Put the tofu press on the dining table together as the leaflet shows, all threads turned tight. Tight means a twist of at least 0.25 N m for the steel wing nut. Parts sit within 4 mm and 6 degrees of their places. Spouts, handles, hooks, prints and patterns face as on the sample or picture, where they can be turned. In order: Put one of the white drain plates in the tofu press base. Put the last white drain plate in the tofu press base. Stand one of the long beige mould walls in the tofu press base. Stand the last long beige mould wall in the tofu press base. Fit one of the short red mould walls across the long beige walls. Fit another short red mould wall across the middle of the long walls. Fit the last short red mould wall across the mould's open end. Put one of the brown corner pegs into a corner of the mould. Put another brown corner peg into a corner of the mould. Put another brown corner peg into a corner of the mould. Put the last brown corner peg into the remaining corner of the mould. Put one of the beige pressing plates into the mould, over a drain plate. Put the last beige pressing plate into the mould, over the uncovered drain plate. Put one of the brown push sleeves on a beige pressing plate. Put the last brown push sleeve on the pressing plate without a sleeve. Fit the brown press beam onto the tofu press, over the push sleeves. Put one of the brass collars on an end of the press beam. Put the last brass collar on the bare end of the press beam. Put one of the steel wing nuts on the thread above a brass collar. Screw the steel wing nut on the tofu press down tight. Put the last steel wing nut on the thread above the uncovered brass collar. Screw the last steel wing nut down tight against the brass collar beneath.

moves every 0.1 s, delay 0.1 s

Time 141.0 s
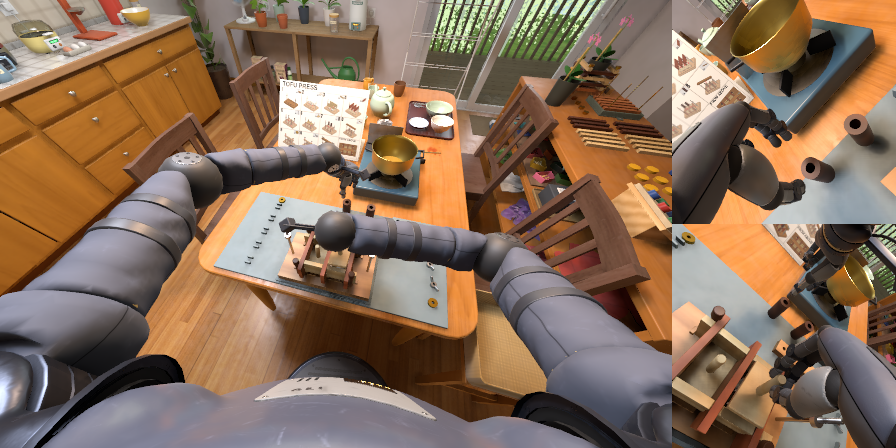C555 R503635328504600496518503598000t516537624i524558626m506547623r490543556l478542551e577598297 L511643388499600500450500413048t515485624i524422625m506421625r490460566l478461559e439571319

R498502504
R497500504t500514495
R498500503i495482492
R500502500502500501500t500510496i495484493
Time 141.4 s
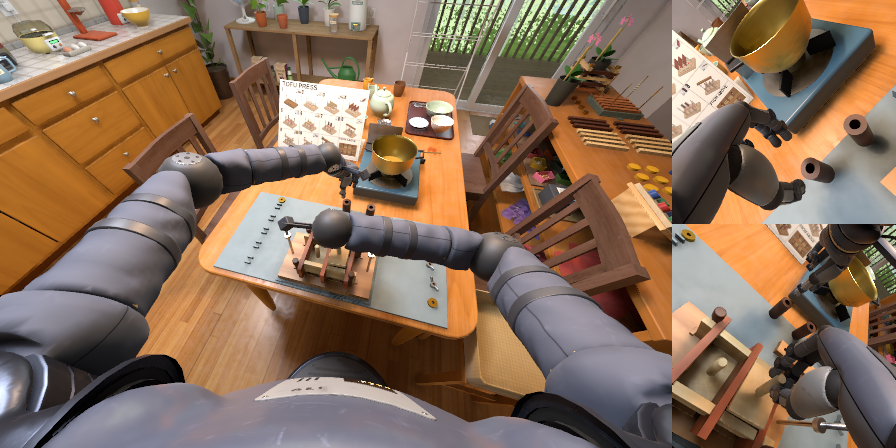C555 R502636330505600495518504598000t516537624i526557626m506547624r490543556l478542551e575598298 L510643388499600500450500413048t515485624i524422625m506421625r490460566l478461559e439571319

R501504498503500502500t500510497
R503505496504500503500i496486495m500503502
R504504495505500504500m500504502
R503502496503500503500t501512496i496485494
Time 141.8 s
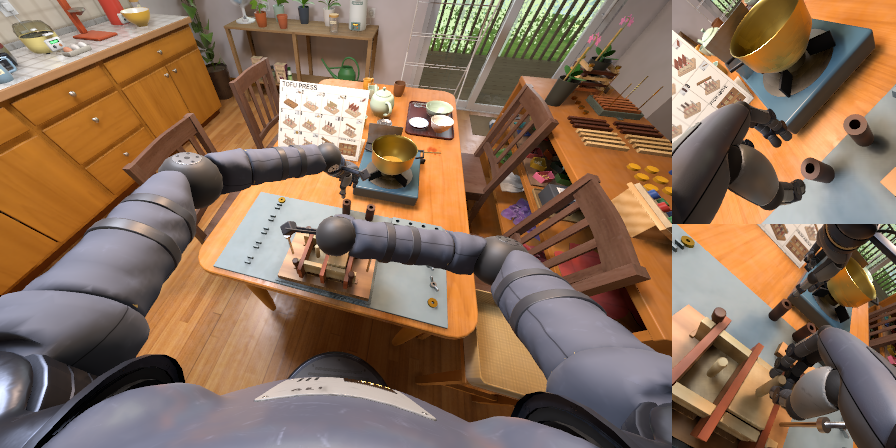C555 R503638329502600500518499598000t516537624i525557626m506547624r490543556l478542551e577599297 L510643388499600500450500413048t515485624i524422625m506421625r490460566l478461559e439571319

hold
hold
hold
R500506499501501500500e501501499
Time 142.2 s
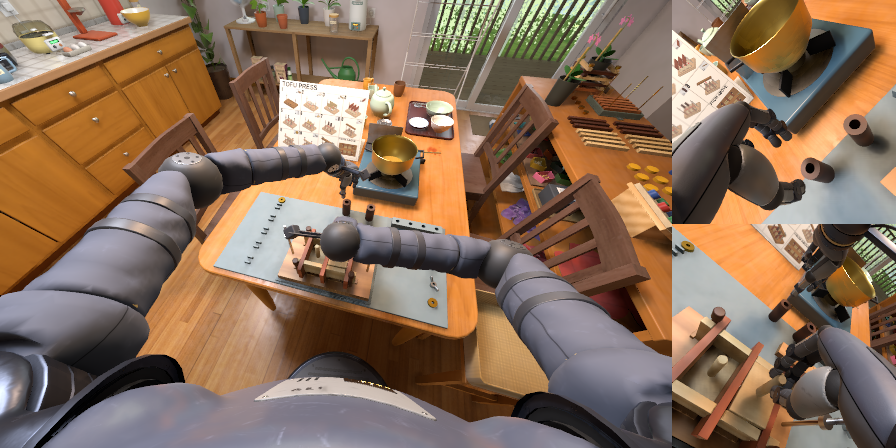C555 R503638328500600502517498598000t515537624i525557626m506548624r490543556l478542551e579600295 L510643388499600500450500413048t515485624i524422625m506421625r490460566l478461559e439571319

R501512498502501501500e502503497
R501515498503501501500e503505495
R501515498503501501500
R501514498502501501500
